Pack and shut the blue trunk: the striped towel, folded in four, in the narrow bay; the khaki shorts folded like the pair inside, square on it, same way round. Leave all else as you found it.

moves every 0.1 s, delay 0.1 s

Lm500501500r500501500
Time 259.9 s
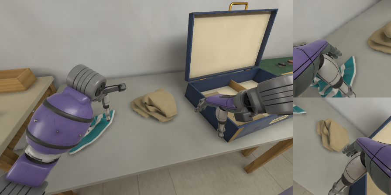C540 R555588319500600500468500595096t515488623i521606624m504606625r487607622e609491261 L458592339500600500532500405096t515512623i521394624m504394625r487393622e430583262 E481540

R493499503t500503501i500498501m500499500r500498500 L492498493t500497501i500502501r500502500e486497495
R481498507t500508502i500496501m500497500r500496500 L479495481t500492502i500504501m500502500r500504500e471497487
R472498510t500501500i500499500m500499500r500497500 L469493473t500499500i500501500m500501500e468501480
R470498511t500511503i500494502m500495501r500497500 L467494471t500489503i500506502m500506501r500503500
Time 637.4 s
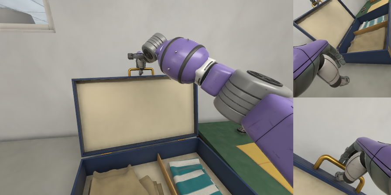C520 R491522407486582556480443579020t515530624i521563625m504566625r487566622e551523308 L400582275514597519443524422032t514477624i521430625m504430625r487429621e383542175 E486520

Rt501509498i500494499m500497499
Rt500498500i500501500m501500500
Rt500503499i500498500m500498500
Rt500507498i500497499m500497499r500495500
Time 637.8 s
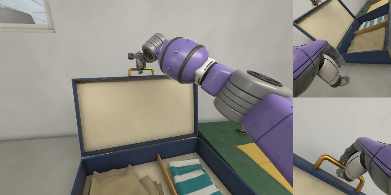C520 R491522407486582556480443579012t516535623i521560624m504563625r487563622e551523308 L400582275514597519443524422032t514477624i521430625m504430625r487429621e383542175 E486520

Rt501515495i500492497m500495498r500497500
Rt499494502i500501501m500499501
Rt500497501m500502501r500497500
Rt500504499i500500501m500500501
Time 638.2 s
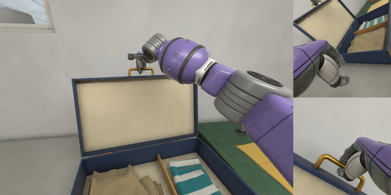C520 R491522407486582556480442579009t515535623i521559625m504560625r487560622e551523308 L400582275514597519443524422032t514477624i521430625m504430625r487429621e383542175 E486520

Rt502516495i499492497m500496498r500501500
Rt502514495r500498500
Rt501510497i500496499m500497499
Rt501511496i500498499
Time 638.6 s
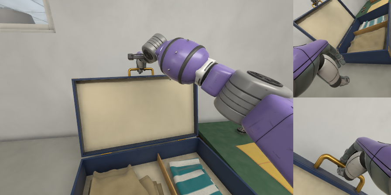C520 R491523407486582556480443580000t516541622i520552622m504557623r487558622e551523308 L400582275514597519443524422032t514477624i521430625m504430625r487429621e383542176 E486520

Ri500497499m500499500
Rt502513496i500496499m500498500r500498500
Rt502513495
Rm500498500
Ri500496499r500498500
Rt501512496i500497499
Rt501510497i500498499
R500498501t501513495i499496498
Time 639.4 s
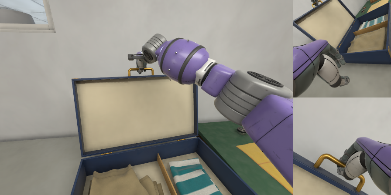C520 R491523407486582556480443579000t515541622i520551623m504553623r487553622e551523308 L400582275514597519443524422032t514477624i521430625m504430625r487429621e383542176 E486520

Rt502514495m500499500
Rt502515494i499495498r500499500
hold
hold
Rm500499500
hold
Ri500495498
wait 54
R500497499
R501497496
R502495493e510495497
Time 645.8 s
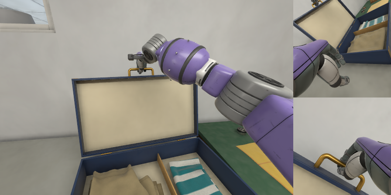C520 R492523406486582556480443579000t515542622i520551623m504552623r487552622e551523308 L400582275514597519443524422032t514477624i521430625m504430625r487429621e383542175 E486520

R503494489501500500500t502514495i500494498
R504493485
R504493483m500499500r501496498
R504492481t502514495i500492497
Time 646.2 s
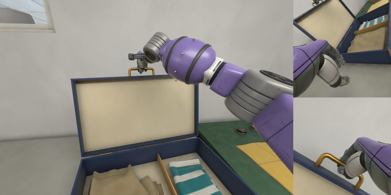C520 R493522402486581557480442579000t515543622i521553624m504552623r487553622e557523308 L400582275514597519443524422032t514477624i521430625m504430625r487429621e384542175 E486520

R505492480501500500500t502514494
R505492479t502515494m500499499r500497499
R505492479i499492497r500498499
R505493480501500501500
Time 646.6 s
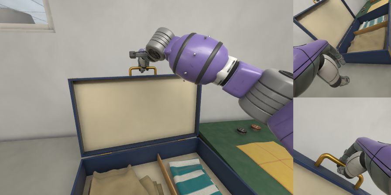C520 R495520393486581557480441578000t515542623i521552624m504551623r488551622e564523306 L400582275514597519443524422032t514477624i521430625m504430625r487429621e383542175 E486520

R505494479t502516493r500497499
R505494479m500499500r500498499e515496494
R505495480e513494494
R505495480500500500500t502517493
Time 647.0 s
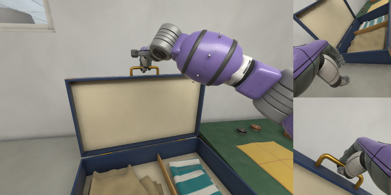C520 R497518385485580559481440577000t515542623i521551624m504551623r487551622e571522304 L400582275514597519443524422032t514477624i521430625m504430625r487429621e383542175 E486520

R505495479501500500500
R505495479
R505496479
R505496479500500500500
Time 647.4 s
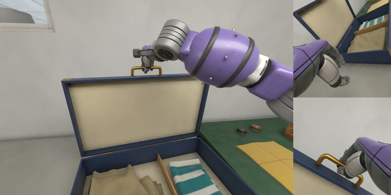C520 R499518377485579560481439577000t515541623i521551624m504551623r487551622e576522302 L400582275514597519443524422032t514477624i521430625m504430625r487429621e384542175 E486520

R505497479
R505497478501500500500
R505497478
R505498478e510496494
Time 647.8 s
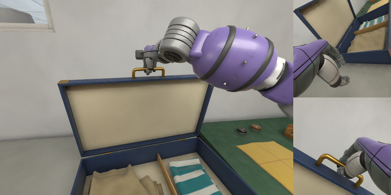C520 R501518367485578561481437576000t515541623i521551624m504550623r487551622e582523300 L400582275514597519443524422032t514477624i521430625m504430625r487429621e384542175 E486520

R505498479500500500500r501499500
R505499479
R505499478500500500500
R505499478500500500500
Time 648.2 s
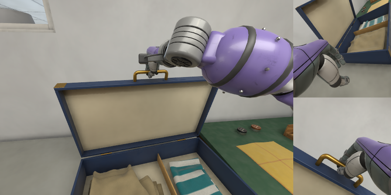C520 R503519360485578561481437575000t515541624i521551624m504551623r488552622e585523298 L400582275514597519443524422032t514477624i521430625m504430625r487429621e383542175 E486520

R505500478501500500500
R505501479
R505501478t502519492
R505501478500500500500e509498494
